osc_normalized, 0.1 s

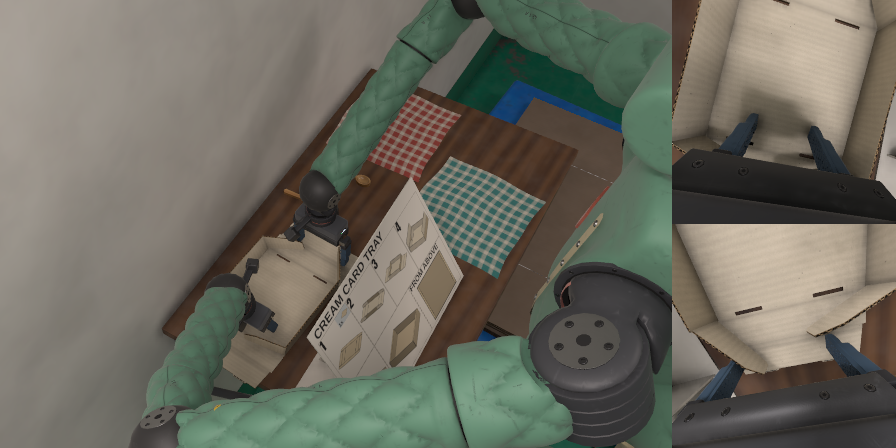R 675 -145 29, 0 0 -100, 100 -8 0, 110. L 710 75 17, -1 -35 -94, -100 5 0, 70. Base. Camera 136 738 1534, 29 -51 -81, -87 -49 -1

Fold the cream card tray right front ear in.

[0.028, 0.037, 0.000, 0.000, 0.000, 0.000, -1.00, 0.000, 0.000, 0.000, 0.000, 0.000, 0.000, -0.27, 0.000, 0.000, 0.000]
